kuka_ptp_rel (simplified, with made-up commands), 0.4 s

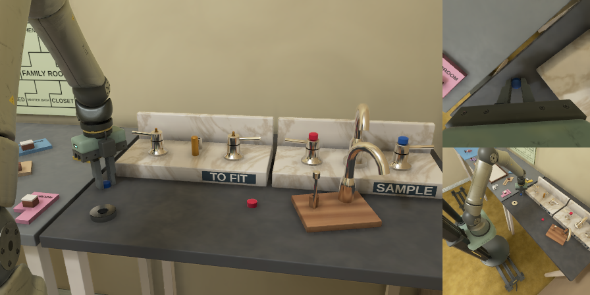R joints -16 36 -4 104 3 40 -45, 541 112 14, 0 0 -100, 82 -57 0, 20. Torso joints 474. Base. Camera -247 -346 460, 90 20 -39, 21 -98 -3

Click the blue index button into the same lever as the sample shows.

PTP_REL {A1 -0.23, A2 -2.83, A3 -2.87, A4 -1.70, A5 1.74, A6 4.79, A7 1.37}
GRIP(0.1)
